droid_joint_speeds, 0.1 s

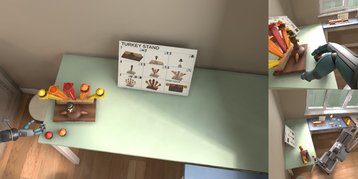R joints 3 54 2 101 105 -68 40, 465 -196 107, 49 -65 -58, -80 -60 0, 58, tips 12 4 105, 18 74 105, 3 75 105. Torso joints 587. Base. Camera -206 -438 1474, 39 -20 -90, -49 -87 -2

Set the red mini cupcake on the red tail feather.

[-0.23, -0.01, 0.04, 0.66, -0.13, 0.07, 0.77, 0.28, 0.000, 0.000, 0.000, 0.000, 0.000, 0.000, 0.000, 0.000, 0.000, 0.000, 0.000, 0.000, 0.00]
